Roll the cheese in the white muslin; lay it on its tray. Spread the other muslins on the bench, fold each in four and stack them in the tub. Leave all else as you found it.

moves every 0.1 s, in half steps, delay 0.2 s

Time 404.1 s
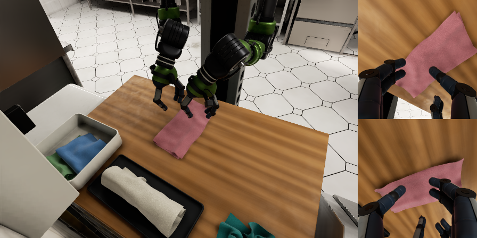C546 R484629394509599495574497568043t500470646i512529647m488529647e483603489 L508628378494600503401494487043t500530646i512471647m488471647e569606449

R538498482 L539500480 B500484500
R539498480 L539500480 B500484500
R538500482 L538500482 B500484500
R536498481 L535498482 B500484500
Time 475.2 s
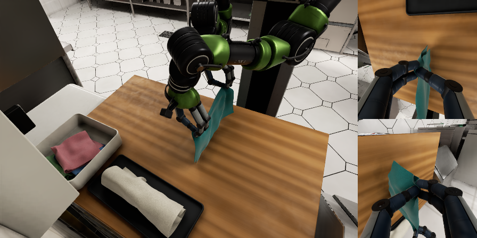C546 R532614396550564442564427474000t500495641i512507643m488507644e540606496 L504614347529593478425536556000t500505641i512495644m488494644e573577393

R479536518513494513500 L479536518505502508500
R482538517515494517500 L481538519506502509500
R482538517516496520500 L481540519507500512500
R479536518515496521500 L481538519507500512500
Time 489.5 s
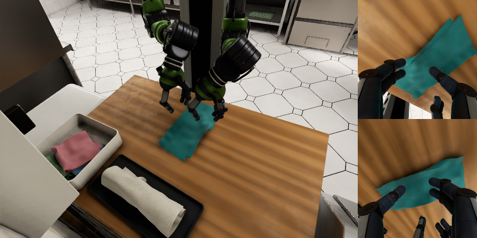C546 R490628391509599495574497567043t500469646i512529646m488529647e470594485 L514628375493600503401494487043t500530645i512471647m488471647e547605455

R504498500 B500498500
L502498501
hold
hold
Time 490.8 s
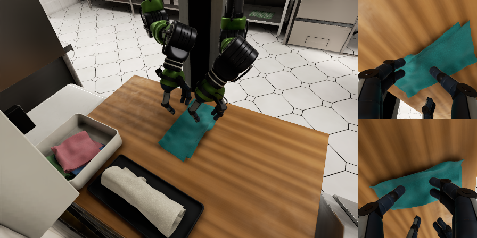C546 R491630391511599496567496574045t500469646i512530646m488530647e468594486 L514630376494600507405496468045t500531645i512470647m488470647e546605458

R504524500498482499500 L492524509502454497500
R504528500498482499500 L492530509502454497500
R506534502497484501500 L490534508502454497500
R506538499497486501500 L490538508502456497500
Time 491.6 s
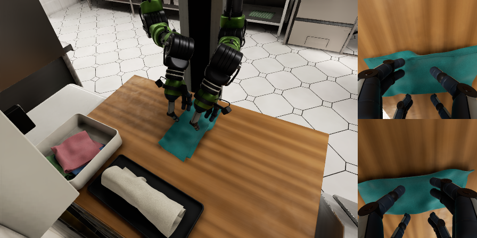C546 R493639391512599497552496585045t500469646i512531646m488531647e467595488 L512639378494599509432503427046t500532645i512469647m488469647e546607467

R502514501 L497514505500492500500
R501512503500498500500 L500512504
R499512502 L501512503
R499512502 L499514502
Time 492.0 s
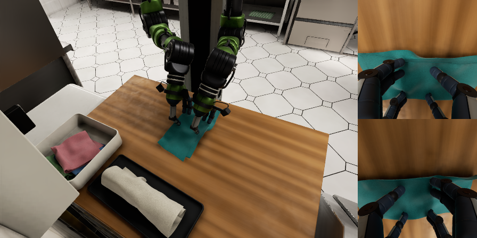C546 R493643390513599497549496587045t500469646i512531646m488531647e467596489 L511643378494599509440504420046t500532645i512469647m488469647e546607469

R499514502 L499514502
R499512502 L499512502
R500512504t500499500 L500512504
R500512504
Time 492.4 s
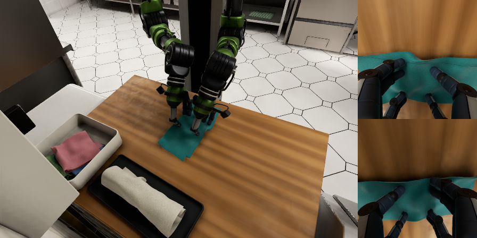C546 R493645390513599498549496587045t500469646i512531646m488531647e467596489 L511645378494599509441504419045t500532645i512469647m488469647e546607469

Rt500498500
Rt500502500i500499500m500498500 Lt500499500i500502499m500502499
Rt500505499i500496499m500495499 Lt500494499i500505499m500505499
Rt500509499i500493499m500493499 Lt500491498i500508498m500508498
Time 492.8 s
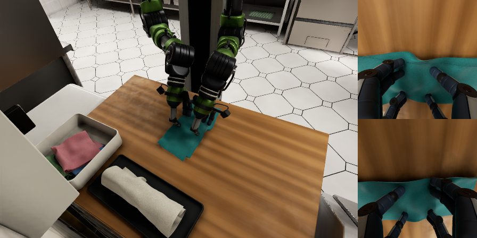C546 R493645390512599496549497587045t500469645i512531646m488531647e467596489 L511645378494600508441503419045t500531645i512469647m488469647e547607470

Rt500509498i500493499m500493498 Lt500490498i500508499m500508499
Rt500512498i500491499m500492498 Lt500488497i500510498m500509498
Rt500507499m500494499 Lt500492499i500507500m500506499
L501506503i500506500m500505499
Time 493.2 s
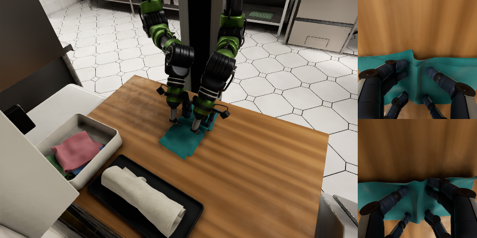C546 R493646390513599497549497587031t500477643i512526645m488524645e467596489 L511646378494599508441503419029t500523643i512475645m488477645e547607470

Rt500501501 Lt500500501i500503501m500502500
Rt500500501i500498501m500500501 Lt500501502i500501502m500500501
Rt500498501i500499501 Lt500503502
Rt500501501i500497501m500498501 Lt500502502m500500501
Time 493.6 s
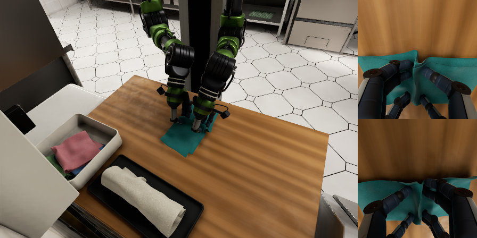C546 R493646390513599497548496587021t500482643i512521644m488519645e467596489 L511646379494599509441504419018t500517642i512481644m488483644e546607470

Rm500498500
Rt500500501 Lt500503502m500500501
hold
Rt500499501i500499501m500500501 Li500499501
Ri500500501m500501501
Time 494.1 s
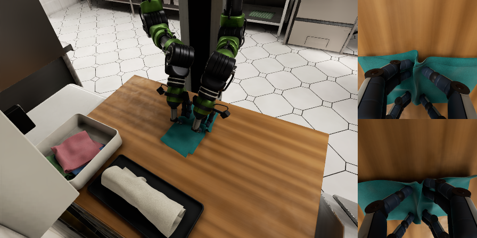C546 R493646390513599497549496587019t500483644i512520645m488518646e467596488 L511646379494599509441503419018t500517643i512482645m488482646e546607469

Rt500498501
Lm500499500
hold
Rt500499501i500499501 Lt500502501i500501501m500501500
Ri500499500m500499499 Lt500501501m500502500
Rt500504499i500496499m500496498 Lt500497500i500504500m500505499
Rt500509497i500491498m500492498 Lt500491497i500509498m500509497
Rt500512495i500490497m500491497 Lt500489496i500510498m500510497
Ri500491498m500492498 Lt500493498m500507498
Rt500511496i500490498m500491497 Lt500492497i500508498m500508497
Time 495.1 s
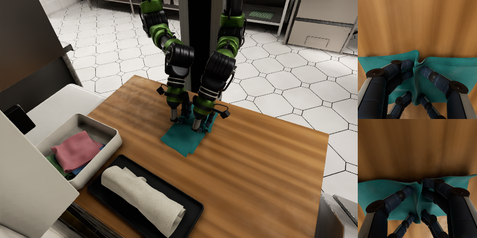C546 R493646390513599497549496587014t500485643i512517645m488515645e467596489 L511646378494599509441503419011t500514643i512485645m488486645e546607469

Lm500507498
Rt500516493i500487496m500487495 Lt500487494i500511497m500512496
R499504502 Lt500486493i500512496m500512495
Rt500517491i500486495m500486494 L501504503t500483492i500514495m500515494
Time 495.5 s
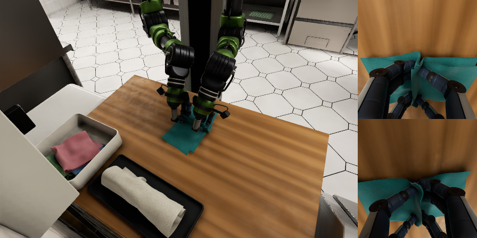C546 R493646390513599497549496587002t500491642i512511643m488511644e467596489 L511646379494599509441504419004t500510642i512489644m488489644e546607469

Rt500517491m500485494 Lt500482491i500515494m500516493
hold
R498504503t500518491
Ri500486494
Ri500485494m500485493
hold
Rt500518490m500484493
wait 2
R498492503 L500494500
R498480503499502502500 L500482500497502501500
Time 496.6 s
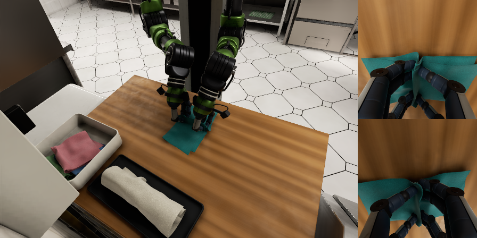C546 R493646390513599497548496587001t500492642i512510644m488510644e467596489 L511646379494599509441504419002t500509642i512490644m488490644e547607470

R498460503 L500460500496504502500
R496442502496504502500 L499442502495506504500i500516493
R496424502t500518490 L498424503495506504500
R496416502496504502500i500485494 L496414502495508504500
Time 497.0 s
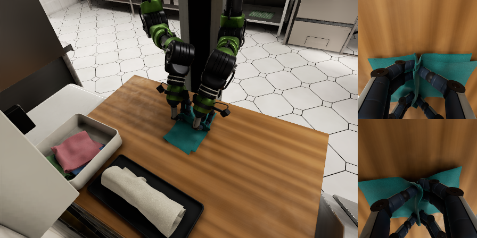C546 R493643390512599497549496587000t500492642i512509644m488509644e467596489 L511643378494599508440503420002t500509642i512490644m488490644e546607469

R493410503496504502500 L493410503494510506500
R488412504497506505500 L488410500494510506500
R481412504496506507500 L480412501494512506500
R471418508496506507500 L472416503494512506500
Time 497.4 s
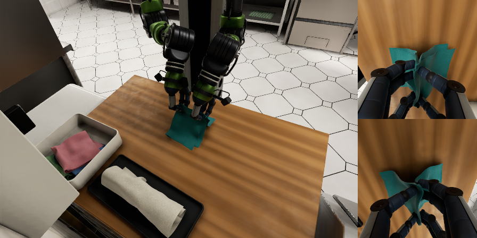C546 R493630390511599494551499586000t500492642i512509644m488509644e468595488 L510630378491599505437499423002t500509642i512490644m488490644e546607467

R456432510496508507500 L453430506493516507500
R439448513496510507500 L437446509493516507500
R425464516497512505500 L423464512493516507500t500482490
R417476518497510505500 L415474514496516507500
